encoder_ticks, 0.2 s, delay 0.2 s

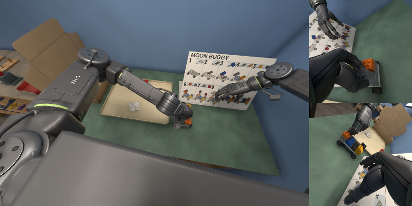R joints 91 61 -106 86 130 -67 -85, 488 -282 130, 0 0 -100, -11 99 0, 80, tips 13 -7 104, 18 85 106, 3 85 106, -11 86 102, -23 83 88. L joints 82 20 -109 123 38 -54 64, 353 -81 87, -2 -2 -100, -55 84 -1, 24, tips 12 -20 104, 19 -57 105, 5 -56 104, -9 -36 47, -18 -35 43. Torso joints 728. Camera 117 15 583, 50 12 -86, 23 -97 0
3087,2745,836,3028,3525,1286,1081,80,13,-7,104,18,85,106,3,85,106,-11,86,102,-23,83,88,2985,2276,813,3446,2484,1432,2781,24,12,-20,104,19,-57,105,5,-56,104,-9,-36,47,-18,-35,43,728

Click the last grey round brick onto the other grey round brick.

3088,2744,837,3027,3525,1284,1082,80,13,-7,105,18,86,105,3,86,106,-11,86,102,-23,85,87,2987,2277,815,3449,2492,1429,2779,9,16,-57,87,17,-37,97,4,-39,96,-9,-36,47,-18,-35,43,727
